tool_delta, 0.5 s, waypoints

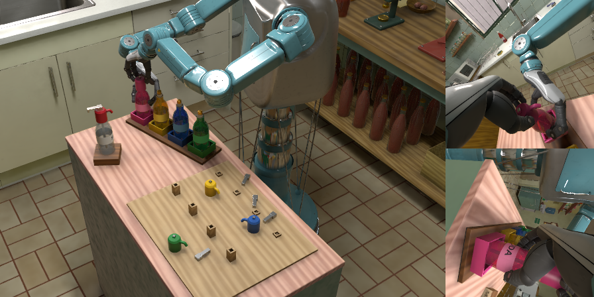R -284 1127 1645, -19 57 -80, 97 1 -23, 47, tips 15 11 124, 21 73 126, 4 72 125. L -291 1035 1648, 0 100 0, 84 0 -54, 31, tips 19 -21 124, 23 -65 126, 6 -67 125. Base. Camera 2098, 0 63 77, 100 0 0

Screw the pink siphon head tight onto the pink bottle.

R500499500500500501503t501498500i500502500m500502500 L500500479500500486523t498509500i500485500m500486500 B500500500
